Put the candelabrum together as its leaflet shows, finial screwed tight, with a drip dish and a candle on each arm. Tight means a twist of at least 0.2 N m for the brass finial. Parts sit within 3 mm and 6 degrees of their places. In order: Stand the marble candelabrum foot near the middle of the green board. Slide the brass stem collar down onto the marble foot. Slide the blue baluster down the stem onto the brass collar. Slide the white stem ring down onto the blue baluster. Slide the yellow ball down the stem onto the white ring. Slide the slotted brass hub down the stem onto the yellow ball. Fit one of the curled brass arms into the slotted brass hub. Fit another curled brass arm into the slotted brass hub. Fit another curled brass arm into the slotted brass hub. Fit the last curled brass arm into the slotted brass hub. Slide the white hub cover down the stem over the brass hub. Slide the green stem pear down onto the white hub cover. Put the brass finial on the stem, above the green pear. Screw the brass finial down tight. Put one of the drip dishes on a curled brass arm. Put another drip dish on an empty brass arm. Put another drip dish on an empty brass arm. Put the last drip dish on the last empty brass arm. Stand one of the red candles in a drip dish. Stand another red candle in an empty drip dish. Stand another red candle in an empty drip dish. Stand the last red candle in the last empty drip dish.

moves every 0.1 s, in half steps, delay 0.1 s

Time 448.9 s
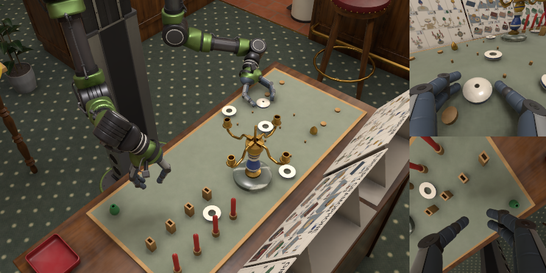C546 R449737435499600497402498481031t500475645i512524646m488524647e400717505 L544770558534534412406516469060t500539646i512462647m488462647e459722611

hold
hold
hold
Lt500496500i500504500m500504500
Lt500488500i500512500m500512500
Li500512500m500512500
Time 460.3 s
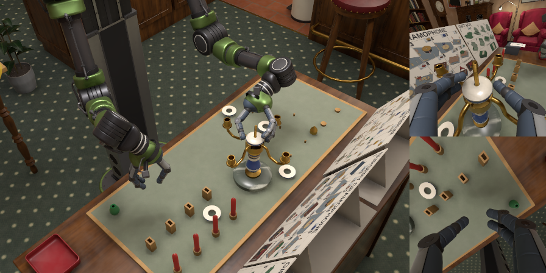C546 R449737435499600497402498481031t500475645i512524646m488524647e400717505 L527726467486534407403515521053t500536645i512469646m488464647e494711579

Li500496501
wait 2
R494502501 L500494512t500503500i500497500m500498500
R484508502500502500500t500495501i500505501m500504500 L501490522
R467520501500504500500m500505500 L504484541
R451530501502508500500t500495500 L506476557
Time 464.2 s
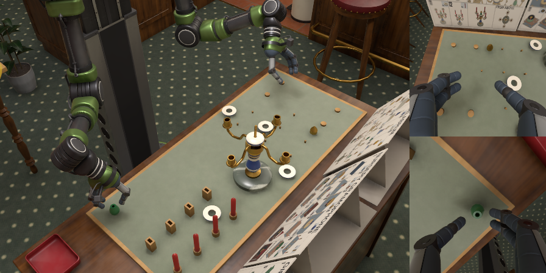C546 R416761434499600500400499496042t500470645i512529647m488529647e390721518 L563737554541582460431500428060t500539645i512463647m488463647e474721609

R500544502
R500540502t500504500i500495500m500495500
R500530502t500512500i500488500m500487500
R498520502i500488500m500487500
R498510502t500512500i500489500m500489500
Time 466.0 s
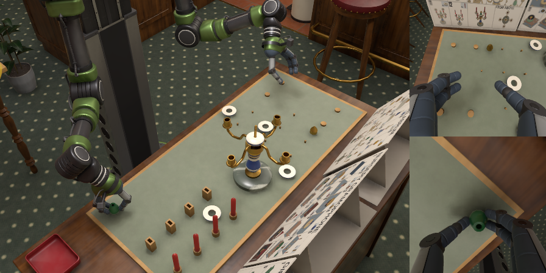C546 R417765434498600500400498496025t500479645i512520646m488520646e390721518 L563737554541582460431500428060t500539645i512463647m488463647e474721609

R568422520500490500500
R591420525502486500500
R607422531502484500500
R615426532502482500500
R616428535500482500500
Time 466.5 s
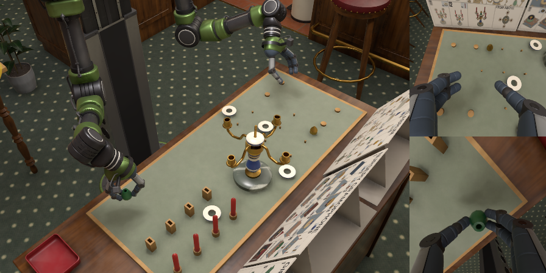C546 R433751438498600500401498488025t500479645i512520646m488520646e394720514 L563737554541582460431500428060t500539645i512463647m488463647e474721609

R618430537500482498500
R618432537500482498500
R618434539502484498500
R620434537502484498500
R620434539500482498500
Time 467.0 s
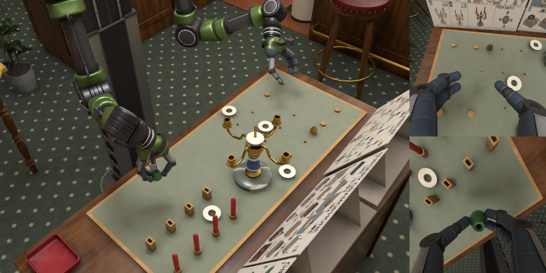C546 R458737445498600500403498476025t500479645i512520646m488520646e403717507 L563737554541582460431500428060t500539645i512463647m488463647e474721609

R620432539500482498500
R617432541500482498500
R617434541500484498500
R617434543500484498500
R619434543500482498500
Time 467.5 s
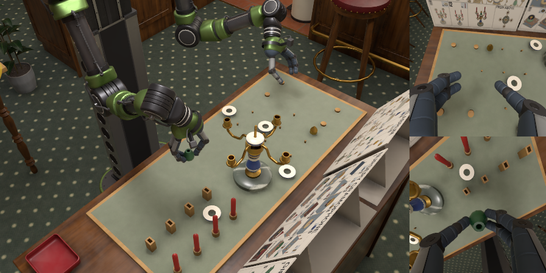C546 R482724453498600500407498464025t500479645i512520646m488520646e418711500 L563737554541582460431500428060t500539645i512463647m488463647e474721609

R619434543500482498500
R619438545500482500500
R617442545500484500500
R609450540500486498500
R598458534498488498500
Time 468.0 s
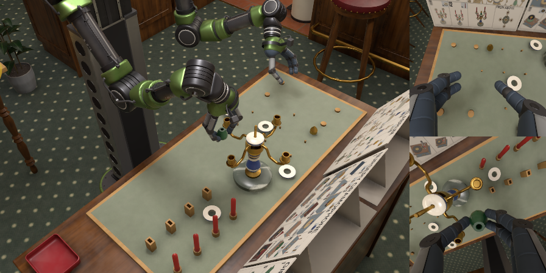C546 R507711461497600500412498453025t500479645i512520646m488520646e436701497 L563737554541582460431500428060t500539645i512463647m488463647e473721609

R577468527498490498500
R560478521498492498500
R538486514500494498500
R523492509
hold
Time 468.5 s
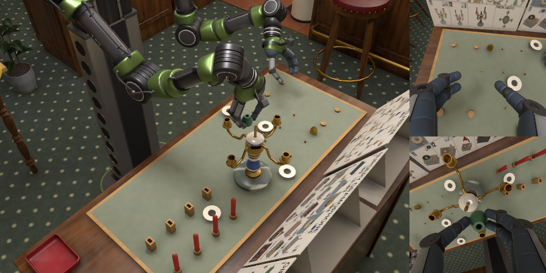C546 R522706466498600499415498448025t500479645i512520646m488520646e445694496 L563737554541582460431500428060t500539645i512463647m488463647e473721609

R504496503
hold
hold
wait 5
R494498499
hold
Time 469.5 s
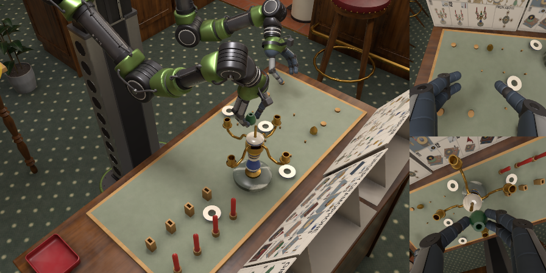C546 R523706466499600499415498447025t500479645i512520646m488520646e445694496 L563737554541582460431500428060t500539645i512463647m488463647e473721609

hold
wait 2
R504500501
R510502501498500502500
R518506501
R522512501495500503500
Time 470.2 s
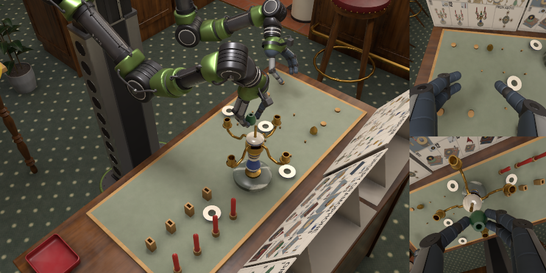C546 R524706466498600499415498447025t500479645i512520646m488520646e446693497 L563737554541582460431500428060t500539645i512463647m488463647e473721609

R516514500
R508516501
R502514500
R498512500
hold
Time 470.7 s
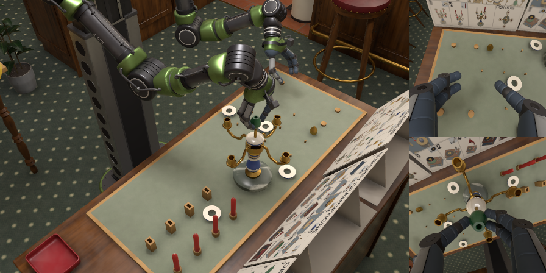C546 R527709466497600497415496447025t500479645i512520646m488520646e447692497 L563737554541582460431500428060t500539645i512463647m488463647e473721609

hold
R496504499
hold
hold
R494492499
